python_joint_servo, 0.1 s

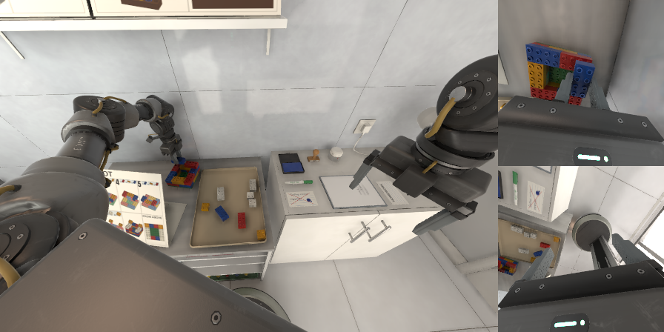R joints 135 24 -103 128 -68 36 -133, 381 -146 404, 0 0 -100, -51 -86 0, 110. L joints 88 51 -117 50 -66 17 17, 542 608 88, 0 0 -100, 97 26 0, 30. Torso joints 751. Base. Camera 124 31 687, 63 27 -73, 39 -92 0
right.servo_j([2.362, 0.420, -1.789, 2.239, -1.190, 0.634, -2.320])
right.gripper.move(0.110)
left.servo_j([1.528, 0.898, -2.037, 0.872, -1.159, 0.296, 0.300])
left.gripper.move(0.030)
torso.move(0.751)
base.move(0.000, 0.000, 0.000)

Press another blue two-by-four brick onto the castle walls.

left.servo_j([1.502, 0.888, -2.036, 0.855, -1.136, 0.300, 0.295])
left.gripper.move(0.019)
